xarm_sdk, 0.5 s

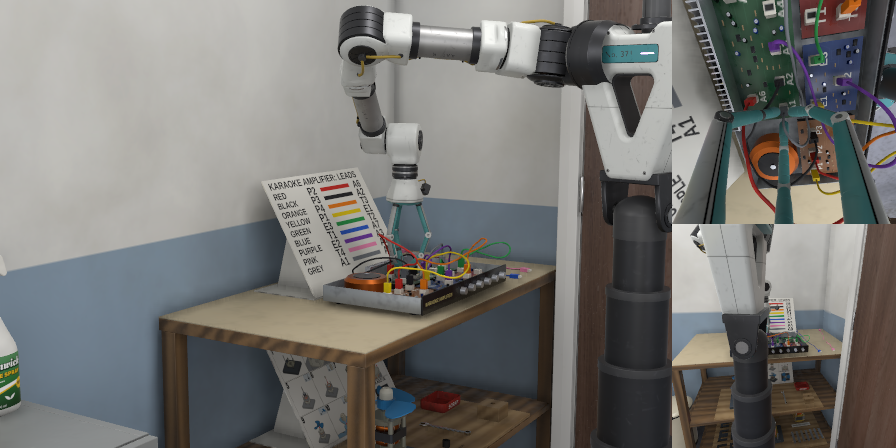R 79 -580 910, 0 -1 -100, 36 93 -1, 15, tips 0 -14 199, 12 7 199, -12 7 200. Base. Camera 1673 1066 1345, -64 -76 -15, -76 64 0
arm.set_servo_cartesian([78.6, -579.7, 910.0, -179.6, 0.0, 158.8])
arm.set_gripper_position(72)
arm.move_thumb(0.0, -13.6, 199.4)
arm.move_index(11.9, 7.0, 199.4)
arm.move_middle(-12.2, 7.0, 199.6)
base.move(0.0, 0.0, 0.0)

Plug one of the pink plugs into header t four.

arm.set_servo_cartesian([79.0, -579.6, 918.7, -179.6, 0.0, 158.8])
arm.set_gripper_position(131)
arm.move_thumb(0.0, -20.1, 199.4)
arm.move_index(17.7, 10.5, 199.5)
arm.move_middle(-17.8, 10.4, 199.5)
base.move(0.1, 0.0, 0.0)
